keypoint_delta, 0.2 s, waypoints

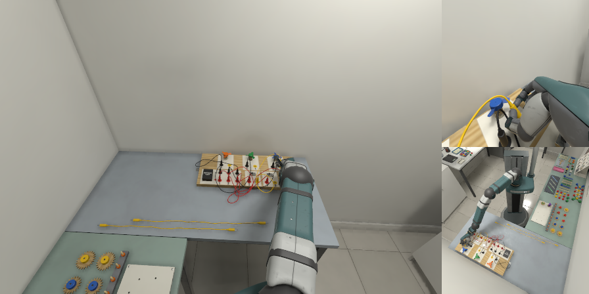R 345 826 869, -32 61 72, 90 -4 43, 1, tips 19 35 107, 19 56 108, 6 45 63. Base. Camera 873, 0 63 77, 100 0 0

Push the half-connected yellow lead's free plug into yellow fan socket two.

R501507497495499499503499503t501505498i501495497m500500500 B500500500
